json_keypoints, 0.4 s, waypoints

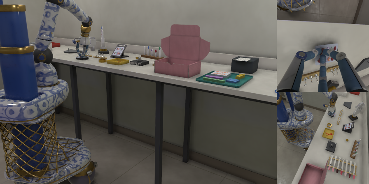R 448 -56 836, 14 30 -94, 76 58 29, 7, tips 0 -13 147, 7 4 147, -12 7 147. Base. Camera -1297 -922 1153, 92 24 -30, 24 -97 -1
{"arm": {"points": [431.6, -91.4, 949.2, 437.9, -63.5, 831.9, 458.4, -47.8, 839.9], "thumb": [0.0, -13.3, 147.1], "index": [6.8, 4.2, 146.8], "middle": [-11.6, 6.5, 146.8]}, "base": [0.0, 0.0, 0.000]}

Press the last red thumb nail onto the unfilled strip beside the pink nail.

{"arm": {"points": [440.3, -96.6, 949.5, 444.6, -65.4, 833.0, 461.0, -49.3, 840.5], "thumb": [0.0, -9.3, 146.1], "index": [6.6, 4.1, 146.7], "middle": [-11.8, 6.5, 146.8]}, "base": [0.1, 0.0, 0.000]}
